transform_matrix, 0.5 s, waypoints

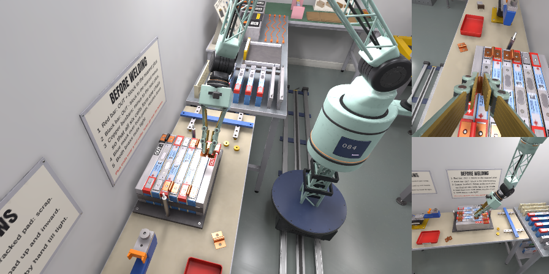R 395 -620 196, 68 1 -73, 1 -100 -1, 12. Camera 1043 -472 904, -70 -17 -70, -24 97 0
matrix: 0.731 0.005 0.682 0.395 -0.002 -1.000 0.010 -0.620 0.682 -0.009 -0.731 0.196; gripper: 0.012

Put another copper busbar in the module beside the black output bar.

matrix: 0.731 -0.002 0.682 0.320 -0.002 -1.000 -0.001 -0.735 0.682 -0.001 -0.731 0.187; gripper: 0.000
